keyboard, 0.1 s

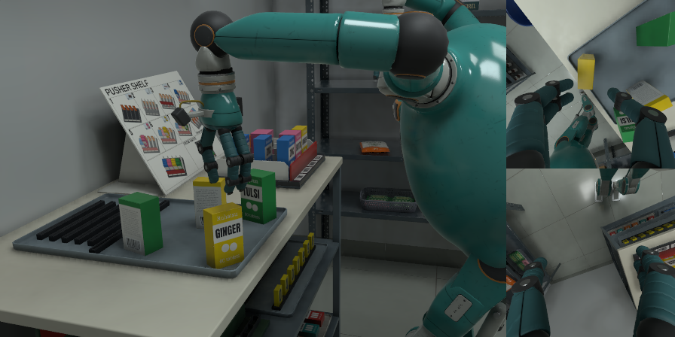R 399 154 1566, 0 100 1, -64 0 -77, 126, tips 0 -75 146, 12 74 147, -12 74 147. L -59 250 845, 1 100 0, -57 0 82, 50, tips 0 34 145, 12 -33 147, -12 -33 146. Base. Camera 400, -1 27 96, 100 4 0

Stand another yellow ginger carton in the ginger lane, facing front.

L> a1 f3 s4 x1
